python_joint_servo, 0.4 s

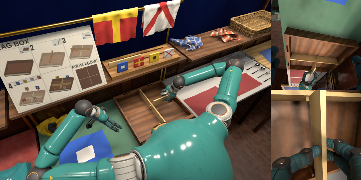R joints 100 86 -98 130 65 -58 76, 443 -266 879, 34 3 -94, 94 -1 34, 1, tips 0 0 140, 12 19 146, -12 19 146. L joints 49 74 -8 135 102 -85 -101, 360 176 1024, 15 -49 -86, 98 21 5, 126, tips 0 75 145, 12 -74 147, -12 -74 147. Torso joints 451. Base. Camera -167 324 1795, 61 -34 -71, -48 -88 2
right.servo_j([1.738, 1.494, -1.716, 2.277, 1.138, -1.007, 1.324])
right.gripper.move(0.001)
right.move_thumb(0.000, 0.000, 0.140)
right.move_index(0.012, 0.019, 0.146)
right.move_middle(-0.012, 0.019, 0.146)
left.servo_j([0.859, 1.292, -0.133, 2.353, 1.783, -1.479, -1.770])
left.gripper.move(0.126)
left.move_thumb(0.000, 0.075, 0.145)
left.move_index(0.012, -0.074, 0.147)
left.move_middle(-0.012, -0.074, 0.147)
torso.move(0.451)
base.move(0.000, 0.000, 0.000)

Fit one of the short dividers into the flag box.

right.servo_j([1.712, 1.480, -1.721, 2.269, 1.103, -0.995, 1.342])
right.gripper.move(0.000)
right.move_thumb(0.000, 0.012, 0.133)
right.move_index(0.012, 0.002, 0.139)
right.move_middle(-0.012, 0.003, 0.139)
